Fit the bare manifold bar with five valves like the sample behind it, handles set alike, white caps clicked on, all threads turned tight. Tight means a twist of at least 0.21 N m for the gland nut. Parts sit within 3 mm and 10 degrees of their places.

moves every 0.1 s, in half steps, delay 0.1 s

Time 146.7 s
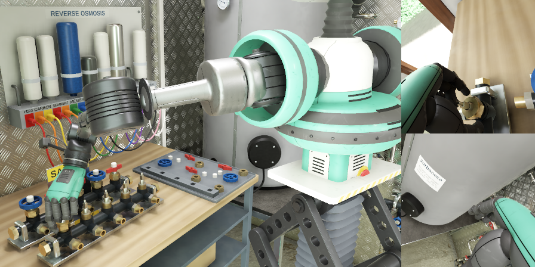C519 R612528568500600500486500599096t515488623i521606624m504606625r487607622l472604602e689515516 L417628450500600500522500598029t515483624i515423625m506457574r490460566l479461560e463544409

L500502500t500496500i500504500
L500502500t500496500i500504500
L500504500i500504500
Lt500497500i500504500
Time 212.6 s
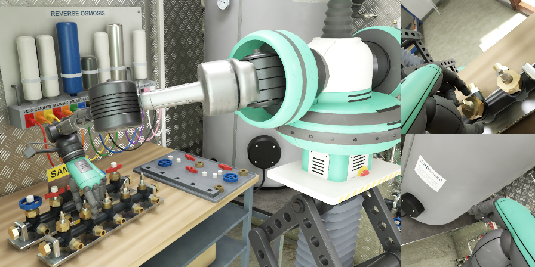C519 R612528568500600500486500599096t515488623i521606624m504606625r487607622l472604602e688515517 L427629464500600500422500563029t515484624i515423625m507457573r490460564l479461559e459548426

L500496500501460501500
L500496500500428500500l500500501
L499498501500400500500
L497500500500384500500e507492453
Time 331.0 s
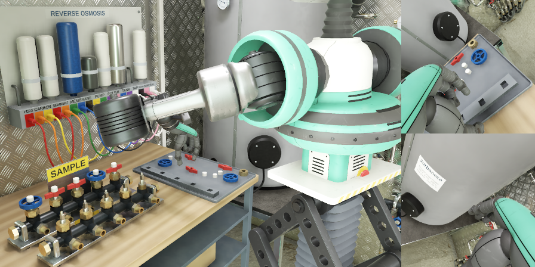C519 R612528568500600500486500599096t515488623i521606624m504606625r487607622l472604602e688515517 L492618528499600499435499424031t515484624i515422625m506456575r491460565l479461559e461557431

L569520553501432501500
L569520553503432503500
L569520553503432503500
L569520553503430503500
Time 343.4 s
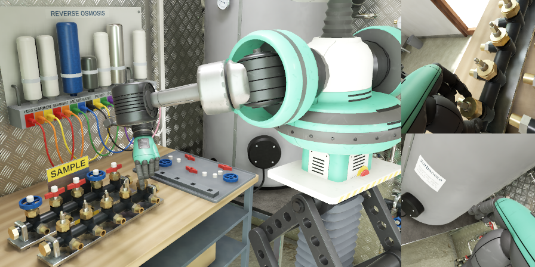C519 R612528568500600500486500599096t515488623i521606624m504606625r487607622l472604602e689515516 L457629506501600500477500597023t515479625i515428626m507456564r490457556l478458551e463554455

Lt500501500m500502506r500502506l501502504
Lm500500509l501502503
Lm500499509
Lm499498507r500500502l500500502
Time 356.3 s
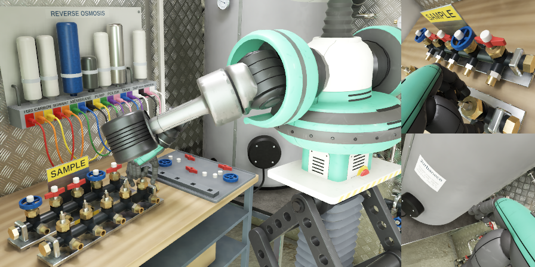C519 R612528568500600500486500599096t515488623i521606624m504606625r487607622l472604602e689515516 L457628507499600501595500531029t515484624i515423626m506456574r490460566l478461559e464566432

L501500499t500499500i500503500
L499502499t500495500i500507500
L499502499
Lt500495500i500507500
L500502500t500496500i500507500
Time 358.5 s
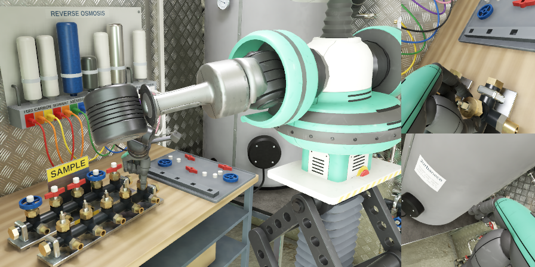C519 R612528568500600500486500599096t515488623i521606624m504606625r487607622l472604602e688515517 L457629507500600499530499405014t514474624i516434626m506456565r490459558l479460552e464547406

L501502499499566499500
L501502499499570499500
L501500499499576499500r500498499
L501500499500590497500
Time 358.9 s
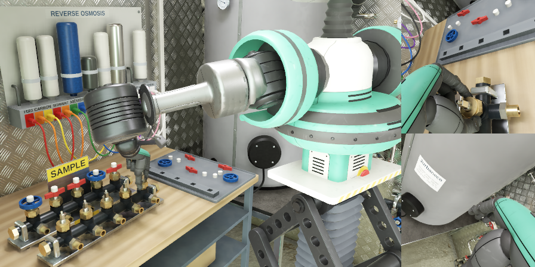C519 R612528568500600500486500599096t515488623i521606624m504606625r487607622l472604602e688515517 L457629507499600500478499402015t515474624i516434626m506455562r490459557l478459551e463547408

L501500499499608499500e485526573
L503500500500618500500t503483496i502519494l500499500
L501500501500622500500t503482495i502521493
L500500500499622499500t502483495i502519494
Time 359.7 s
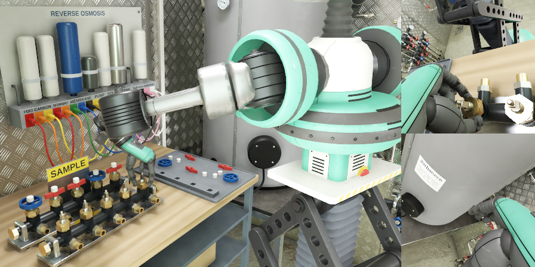C519 R612528568500600500486500599096t515488623i521606624m504606625r487607622l472604602e688515516 L458629507500600501402500521015t517475624i515435626m506455562r490457556l478458551e461555442

L499498499499622501500e512488558
L497500500499612501500
L497500500500596503500
L499498501500566503500
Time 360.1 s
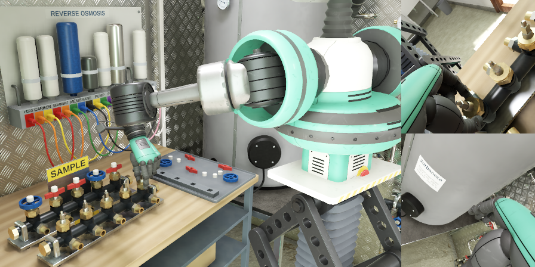C519 R612528568500600500486500599096t515488623i521606624m504606625r487607622l472604602e688515517 L458629507501600500449501586015t517475624i516435626m506455562r490457556l478458551e463554454

hold
Lt499483495i502518494
Lt499481494i502520493
Lt499481495
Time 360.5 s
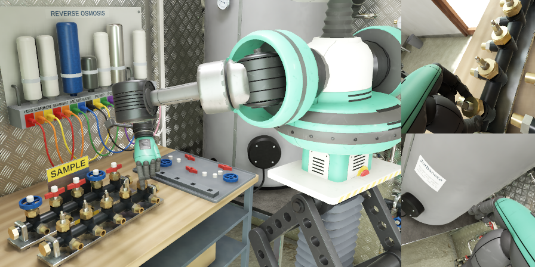C519 R612528568500600500486500599096t515488623i521606624m504606625r487607622l472604602e688515517 L458629506500600500476500597015t517475624i516434626m506455562r490457556l478458551e463553455

Lt500491498i501510497
Lt501500500i501500500
Lt500501500i501499500
Lt500502500i501499500
L500500500500502500500t500502500i501499500
Lt500504500i500498500
L499500499500500500500t499509500i500491499m500501505r500501502l500500502
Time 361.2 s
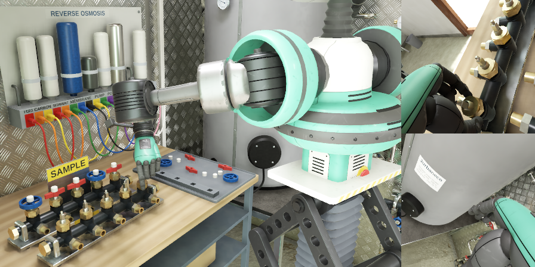C519 R612528568500600500486500599096t515488623i521606624m504606625r487607622l472604602e688515517 L458629507500600500477500597020t517477624i516430626m506455562r490457556l478458551e463553456

Lt499506500i499491499m500501506r500502506l501502505
Lt499503500i499495500m500500506r500501504l501504505
Li499499500m500500505r500503504l501502504
L499502499t499500500m500502508r500502504l500500503
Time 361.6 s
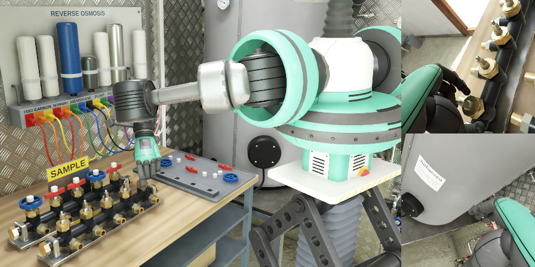C519 R612528568500600500486500599096t515488623i521606624m504606625r487607622l472604602e689515517 L458629507500600500477500597030t516484624i515422626m506456568r490459561l478461556e463553456

L499500499m500501508l500500503
Lm500499507
Lm500498506r500500502
L500500500500482500500r500499501
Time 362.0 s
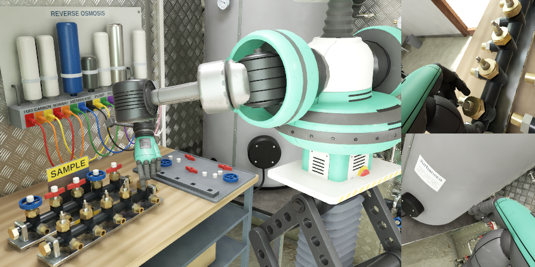C519 R612528568500600500486500599096t515488623i521606624m504606625r487607622l472604602e688515517 L458629507500600500477500597029t515484624i515423625m506457576r490461565l478461559e463553455

L501498501500452500500r500499501e500500497
L501496501500420500500m500499500
L501496501500396500500m500500497
L501500501501384499500
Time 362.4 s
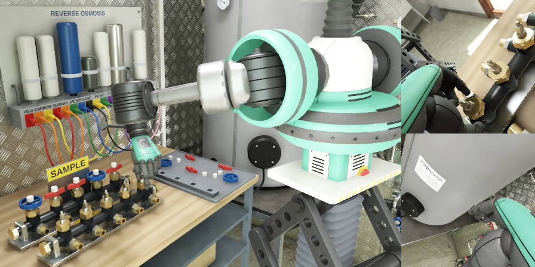C519 R612528568500600500486500599096t515488623i521606624m504606625r487607622l472604602e689515516 L458628507500600500441500581030t515484624i515422625m506456578r490460566l478461559e463553454

L500500500503380500500e485504433
L500498500503378500500m500501498
L501498499500378500500
L501498499501380499500
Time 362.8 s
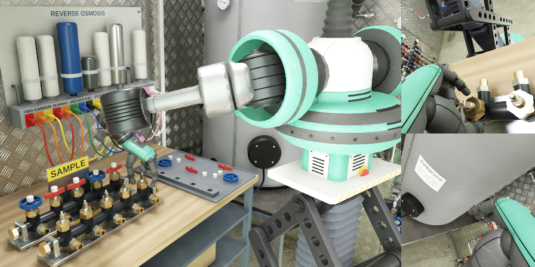C519 R612528568500600500486500599096t515488623i521606624m504606625r487607622l472604602e688515516 L458628507499600500400499509030t515484624i515422625m506456575r490460566l478461559e461555442

L500500500503380500500e498478393
L500500500501378501500
L501500499501378501500
L501498499503390500500
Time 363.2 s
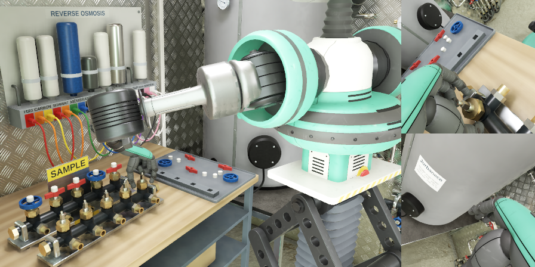C519 R612528568500600500486500599096t515488623i521606624m504606625r487607622l472604602e688515517 L458629507500600498427499432029t515484624i515422625m506457574r490460566l478461559e461551422

L501498499503406500500
L503500500501418501500
L503500500501426501500
L503498500501432501500
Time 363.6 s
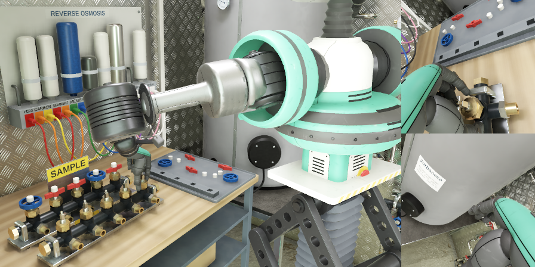C519 R612528568500600500486500599096t515488623i521606624m504606625r487607622l472604602e688515517 L458629507500600499484499401029t515484624i515422625m506457574r490460566l478461559e463547409

L503500500500434500500
L503500500500432500500
L503502500500424500500
L501502499501416501500
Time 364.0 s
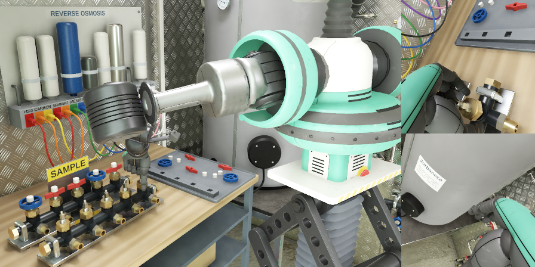C519 R612528568500600500486500599096t515488623i521606624m504606625r487607622l472604602e688515517 L458628507501600499530499405029t515484624i515422625m506456574r490460566l478461559e464546406

L503502500500404503500
L503502500500392503500
L501500501499382501500e490550578
L501500501499378501500
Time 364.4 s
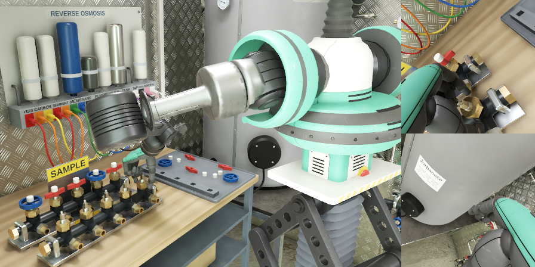C519 R612528568500600500486500599096t515488623i521606624m504606625r487607622l472604602e688515517 L458628507501600501584500446029t515484624i515422625m506457574r490460566l478461559e463551411

L501500501497386503500
L503500500497402503500e504544583
L503498500497428500500
L503498500497462500500
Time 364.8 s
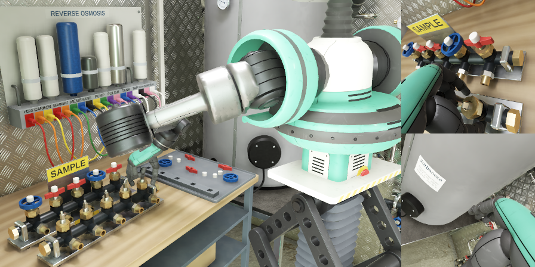C519 R612528568500600500486500599096t515488623i521606624m504606625r487607622l472604602e689515517 L457628507500600501599500517029t515484624i515422625m506456574r490460566l478461559e463561428

hold
hold
hold
L499502499t500495500i500505500
hold
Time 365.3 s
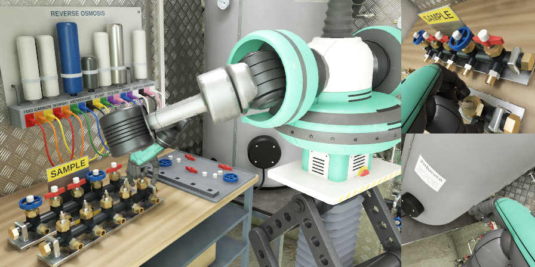C519 R612528568500600500486500599096t515488623i521606624m504606625r487607622l472604602e689515517 L458628507500600500596500527029t515484624i515422625m506456575r490460566l478461559e463563432

L499502499t500495500i500505500
L499504499t500496500i500505500
Lt500497500i500505500
L500504500t500496500i500505500
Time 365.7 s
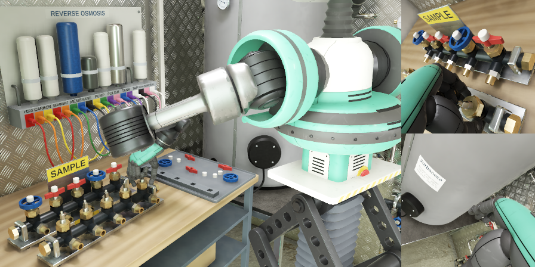C519 R612528568500600500486500599096t515488623i521606624m504606625r487607622l472604602e688515517 L457629507500600500596500527021t515478624i515428625m506457574r490460566l478461559e463563432

Lt500496500i500505500
Lt500496500i500500499
Lt500498499i501504499
L501504501500504500500t500491498i501512497m500500499r500500498l501500499
L501504501500530500500t501484495i502519495m500500497r500500497l501500497
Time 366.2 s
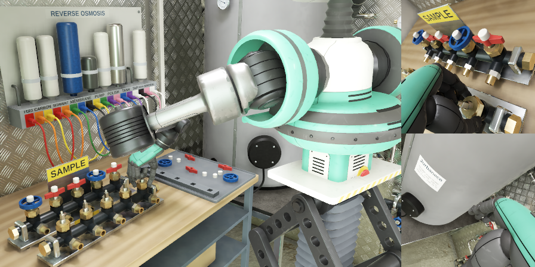C519 R612528568500600500486500599096t515488623i521606624m504606625r487607622l472604602e688515517 L457629507500600500596500527016t515475624i515431625m506457574r490460566l478461559e463563432

L501502501499560499500t502481495i503521494m500500497r500500497
L501502501499590499500t501481495m500500497r500500497l501500497
L501502501501608499500m500500497r500500497
L501502501501616499500i503519494m500500497r500500497l501499498
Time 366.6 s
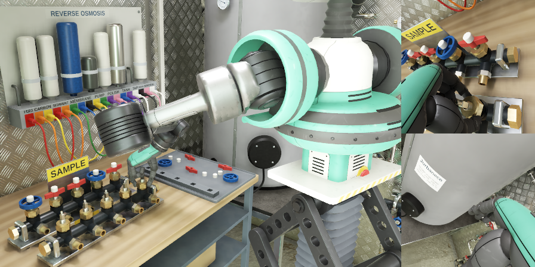C519 R612528568500600500486500599096t515488623i521606624m504606625r487607622l472604602e688515517 L457629507500600500600500500014t516473624i515433625m506456571r490460563l479461557e462559424

L503502500501616499500m500500497r500500497l500500498
L503502500500610497500
L503502500500604497500m500500497r500499497l500500498e506460463
L503502500501592499500
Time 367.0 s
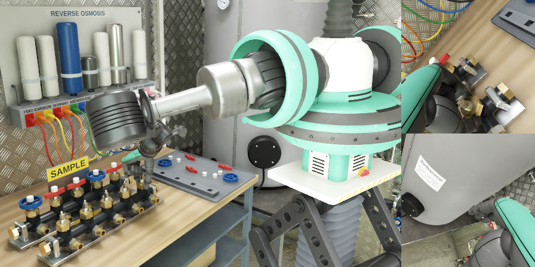C519 R612528568500600500486500599096t515488623i521606624m504606625r487607622l472604602e688515517 L457629507500600499563499423014t515473624i515433625m507456566r491460559l479461554e464549408

L503502500501578499500
L503502500501568499500t503482495m500499498r499499499l500499499
L501502501500566497500
L501502501500566497500
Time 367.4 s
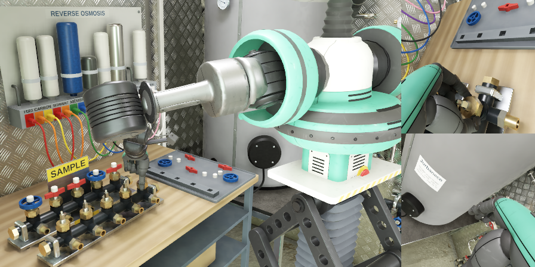C519 R612528568500600500486500599096t515488623i521606624m504606625r487607622l472604602e689515517 L457629507499600500511500401014t514473624i515433625m507456564r490459557l479460552e464545406

L503502500499570499500r500498499l500499499
L503502500500576500500
L503502500499594499500
L503502500500608497500e484526578
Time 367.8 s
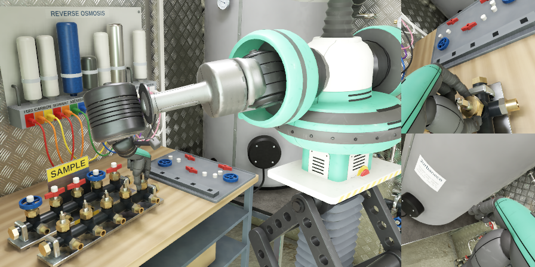C519 R612528568500600500486500599096t515488623i521606624m504606625r487607622l472604602e689515516 L457629507499600500463499407015t516474624i515433625m507455563r490457556l478459551e463547411

L504500501499618496500
L503500500499620499500
L503500500499620499500
L504500499497618500500e503514606
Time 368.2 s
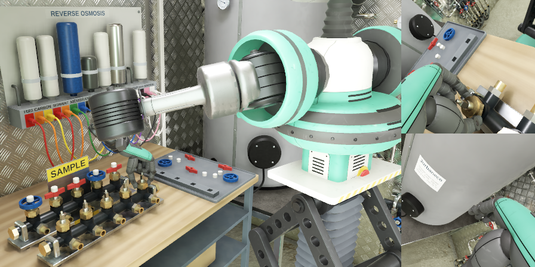C519 R612528568500600500486500599096t515488623i521606624m504606625r487607622l472604602e689515517 L457629507499600501409500459015t517474624i515433625m507455563r490457556l478459551e460552427

L504500499497618500500
L501500499497620500500e511492596
L501500499496620501500
L501500499496616501500t499481494
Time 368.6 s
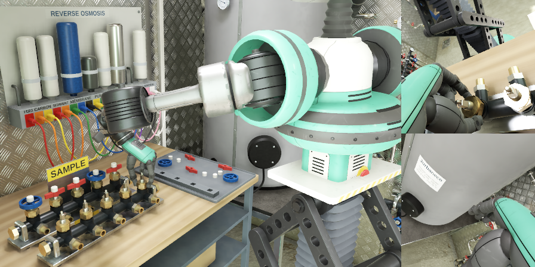C519 R612528568500600500486500599096t515488623i521606624m504606625r487607622l472604602e688515517 L457630507500600502408499539015t517474624i515434625m507455563r490457556l478459551e461554446

L500500500496600501500
L499500499497580500500e505488528
L499498499497546500500
L500498500499518501500
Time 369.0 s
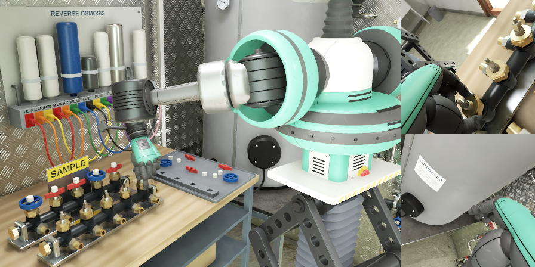C519 R612528568500600500486500599096t515488623i521606624m504606625r487607622l472604602e688515517 L458630507501600501455499589015t517474624i515433625m507455563r490457556l478459551e463552455

Lt498484496i502516496l500499500
Lt498490498i501510498
Lt498495499i500506499
Lt500498500i500502500l500501500
Lt501500500i501500500
L500500500t501501500i501499500
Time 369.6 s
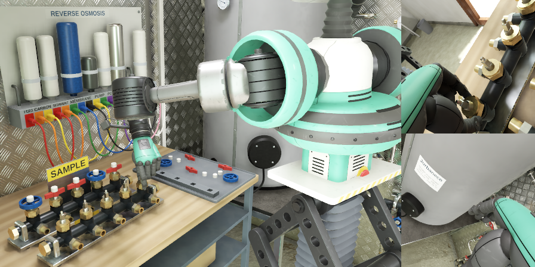C519 R612528568500600500486500599096t515488623i521606624m504606625r487607622l472604602e688515517 L458629507500600500462500593017t517475625i515431626m507455563r490457556l478459551e463551456

Lt500501499i500499499
Lt500502499i500498499
Lt499506500i500494500m500501502r500501502l501500501
Lt499507500i500493500m500501506r500502504l501501505
Lm500502507r500503505l501501504
Lt499503500m500500506r500501506l501502504
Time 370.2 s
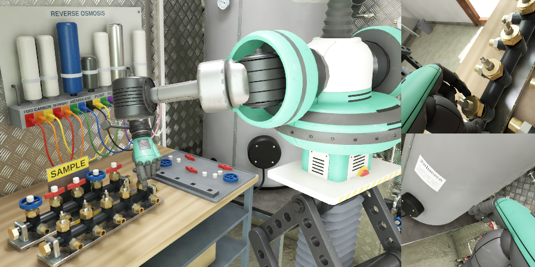C519 R612528568500600500486500599096t515488623i521606624m504606625r487607622l472604602e688515517 L458630507500600500462500593025t516481624i515426625m507456565r490458558l478459552e463551456

Lm500500505l500501504
Lm500499504r500499503l500501504
L500498500r500500502l500500502
Lm500499503r500500502l501500502
